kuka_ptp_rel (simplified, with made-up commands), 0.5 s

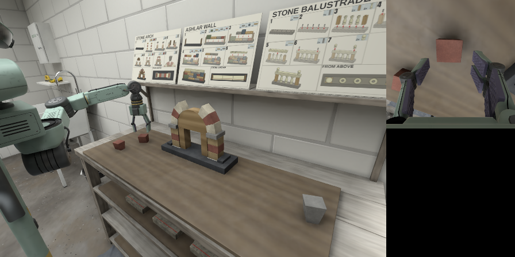R joints -70 101 82 95 -104 -98 120, 707 185 103, -2 -3 -100, 55 -84 1, 72. Torso joints 601. Base. Camera 125 -730 498, 70 61 -37, 64 -77 -7

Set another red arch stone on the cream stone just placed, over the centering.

PTP_REL {A1 -0.56, A2 -0.50, A3 0.93, A4 1.35, A5 1.75, A6 1.15, A7 1.53}
